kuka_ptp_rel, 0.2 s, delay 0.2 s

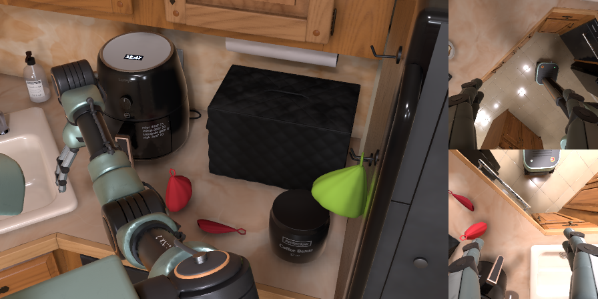R joints 58 0 58 0 -116 -90, 657 -237 248, 0 0 -100, 0 100 0, 126, tips 0 -75 146, 12 73 147, -12 73 147. L joints 16 138 83 137 -110 85, 324 498 655, 0 0 -100, 0 -100 0, 126, tips 0 75 145, 12 -74 147, -12 -74 147. Torso joints 886. Camera -225 -90 1027, 68 -36 -64, -47 -88 0

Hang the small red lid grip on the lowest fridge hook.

R: PTP_REL {A1 -3.07, A2 4.96, A3 1.79, A4 1.08, A5 0.04, A6 -12.33}
R: GRIP(100.4)
R: SET_thumb({thumb_x 0.0, thumb_y 3.6, thumb_z -0.5})
R: SET_index({index_x 0.0, index_y -5.8, index_z -0.5})
R: SET_middle({middle_x 0.0, middle_y -5.8, middle_z -0.5})
L: PTP_REL {A1 -0.09, A2 -0.12, A3 -0.13, A4 -0.12, A5 -0.02, A6 -0.08}
